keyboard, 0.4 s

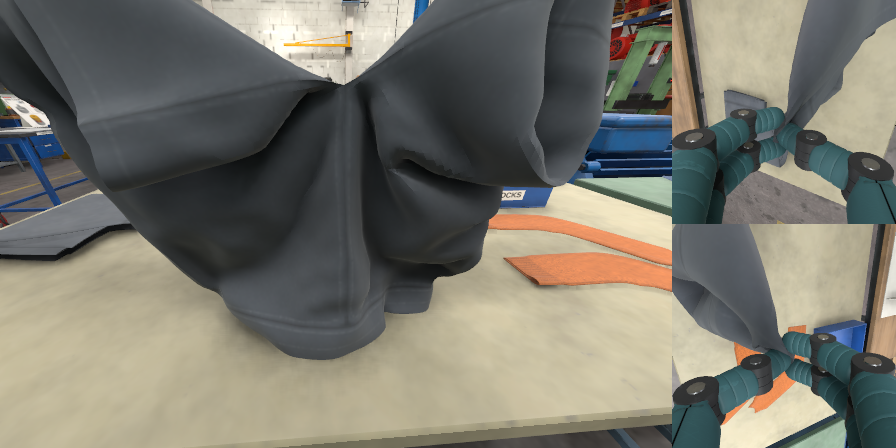R 201 -167 270, -4 90 44, -7 -44 89, 0, tips 0 -4 141, 12 7 144, -12 8 145. L -274 -161 234, -4 90 43, 6 44 -90, 0, tips 0 4 142, 12 -8 145, -12 -5 144. Base. Head -4 27. Camera 271, 0 45 89, 100 0 0

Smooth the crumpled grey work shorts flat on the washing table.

R> a3 f35 w36 i2 L> a2 f35 w35 i2
